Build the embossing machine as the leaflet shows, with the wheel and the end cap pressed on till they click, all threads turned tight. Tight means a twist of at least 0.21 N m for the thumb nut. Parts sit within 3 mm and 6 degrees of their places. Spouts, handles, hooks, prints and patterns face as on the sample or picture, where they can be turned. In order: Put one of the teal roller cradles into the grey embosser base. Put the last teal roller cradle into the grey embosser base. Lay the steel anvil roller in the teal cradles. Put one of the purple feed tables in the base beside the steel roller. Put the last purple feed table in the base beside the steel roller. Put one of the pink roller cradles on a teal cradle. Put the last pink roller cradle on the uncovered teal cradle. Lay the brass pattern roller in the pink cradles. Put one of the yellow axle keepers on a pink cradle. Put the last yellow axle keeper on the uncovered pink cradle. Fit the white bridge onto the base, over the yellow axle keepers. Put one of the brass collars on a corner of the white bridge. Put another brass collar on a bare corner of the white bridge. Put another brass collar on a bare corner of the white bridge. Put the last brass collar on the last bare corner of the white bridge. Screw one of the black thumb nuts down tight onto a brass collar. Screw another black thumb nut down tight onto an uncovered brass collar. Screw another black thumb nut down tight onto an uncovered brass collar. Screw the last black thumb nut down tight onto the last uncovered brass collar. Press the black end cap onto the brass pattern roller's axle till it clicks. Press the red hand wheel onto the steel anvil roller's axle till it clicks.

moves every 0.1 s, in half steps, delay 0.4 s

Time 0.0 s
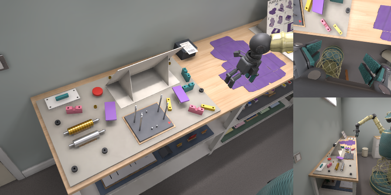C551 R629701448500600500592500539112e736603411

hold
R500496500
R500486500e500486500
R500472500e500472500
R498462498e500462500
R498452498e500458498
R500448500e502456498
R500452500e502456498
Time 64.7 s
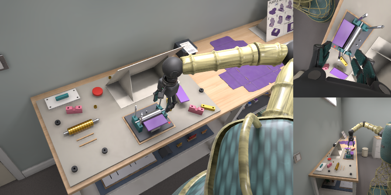C551 R541721426500600499428500570070e659639429

R537500553502464500500
R537502553500466500500
R537502553502466500500
R534506549502464500500
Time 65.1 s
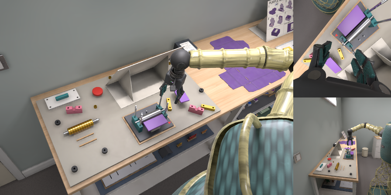C551 R550721438499600499412500547070e668645425

R532516546502464498500
R530524542500466498500
R525532538500466500500
R523538536502464500500
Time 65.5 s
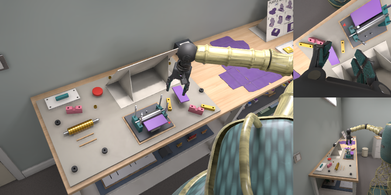C551 R558721450499600500402499522070e675652422

R523544532502466500500
R520548528502468500500
R516544523502472500500
R511536517500476500500
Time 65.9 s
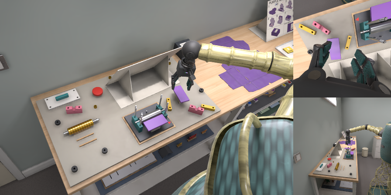C551 R565726460500600499400500495070e678655420

R507534511500482500500
R507534509502488500500
R502526506502494500500
R500516500
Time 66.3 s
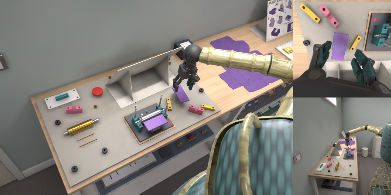C551 R569737467500600500404500471070e678658420

hold
R500500498500500500500
hold
hold
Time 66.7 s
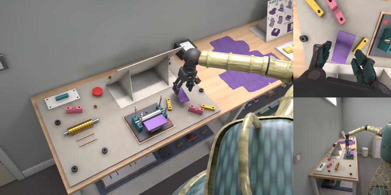C551 R571744469500600500408500461070e678658421

R498500498
hold
hold
hold
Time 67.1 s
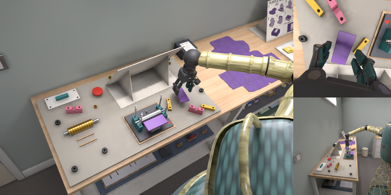C551 R571745469500600500408500461070e678658421

R500506498
R500516498
R498524498
R498528498
R498524498
R500514498
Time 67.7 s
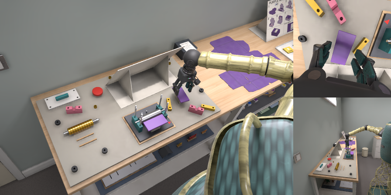C551 R571745469500600500408500461070e677658421

R500506498
R500502498
hold
R498500500500500500474
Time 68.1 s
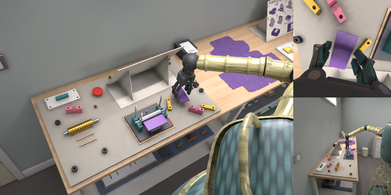C551 R571751469500600500408500461070e676658422

hold
hold
hold
R500498498
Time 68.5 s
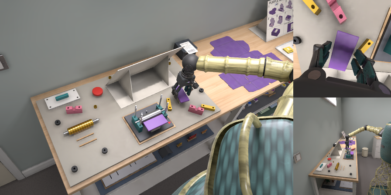C551 R571752469500600500408500461070e676658422

R500490498e504508498
R498478496500502500500
R489458493500510500500
R481440488500518500500
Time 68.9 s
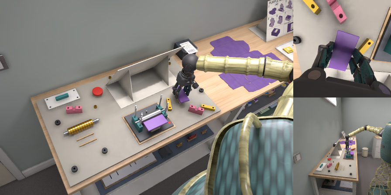C551 R571752469500600500408500461055e675658422

R472422482500524500500
R468410481500530500500
R464404477500534500500
R462406475500536498500
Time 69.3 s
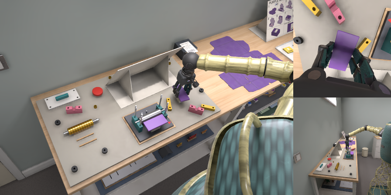C551 R570748468500600500407500464055e676659421

R458414473500536498500
R452424472498534500500e473464512
R445438466500534500500e465460515
R439450461500536500500e457456518
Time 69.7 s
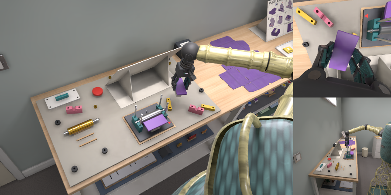C551 R564730464499600500401499486055e675654422

R428462456500536500500
R422474452500534500500
R417488449500534500500
R417498447498534502500e426456522
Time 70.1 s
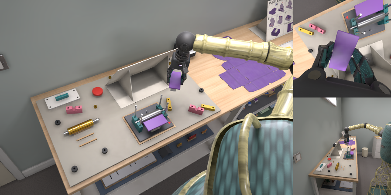C551 R554713458500600500401500513055e669645425

R426514452500534502500e429466520
R436528459500536502500e435480519
R451546470500536502500
R466562479498534502500
